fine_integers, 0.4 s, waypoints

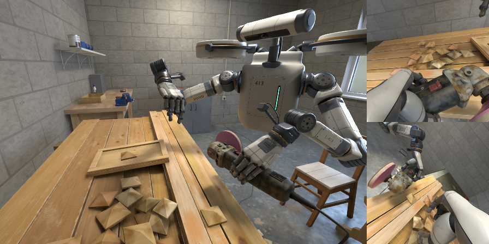R 418 -262 1125, 16 6 -99, 39 91 12, 28, tips 15 17 124, 15 76 125, 6 44 74, -10 41 66, -22 39 60. L 414 -7 999, -16 -41 -90, -93 37 0, 59, tips 14 -7 125, 20 -82 125, 4 -82 125, -13 -81 121, -28 -96 107. Camera 926 92 1317, -81 -50 -31, -53 85 0
41836,-26174,112538,6133,29281,1350,2815,1523,1699,12388,1531,7630,12527,637,4398,7381,-1007,4052,6595,-2155,3859,5969,41396,-709,99922,15309,-22719,3603,5936,1446,-720,12473,1985,-8153,12535,362,-8160,12528,-1304,-8053,12145,-2821,-9588,10669

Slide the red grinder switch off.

40810,-16353,112647,6511,29340,5644,2841,1529,1707,12390,1529,7618,12526,638,4399,7391,-1010,4060,6608,-2131,3856,5970,41361,-619,100462,15308,-22707,3582,4469,1641,-4402,11780,2052,-6343,12292,439,-7162,12329,-1218,-7619,12148,-2793,-9468,10730
